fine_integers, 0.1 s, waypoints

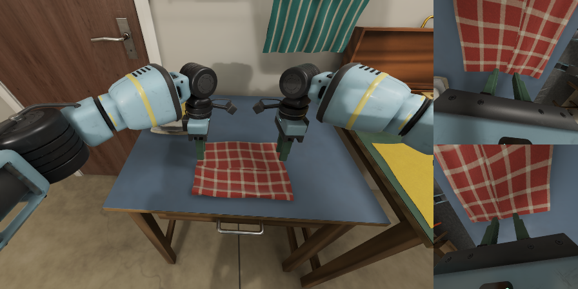R 589 -169 836, -19 -1 -98, 98 0 -19, 31. L 582 69 835, -19 0 -98, -98 -1 19, 31. Base. Head 3 46. Camera 216 4 1242, 70 4 -72, 5 -100 0
58941,-16872,83572,-21278,-21266,2090,3069,58213,6907,83474,21295,-21128,-2022,3051,0,0,0,514,7972

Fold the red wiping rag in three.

62283,-16859,83300,-21789,-21787,1090,3069,61796,6921,83279,21871,-21681,-1062,3051,45,27,2,517,7943
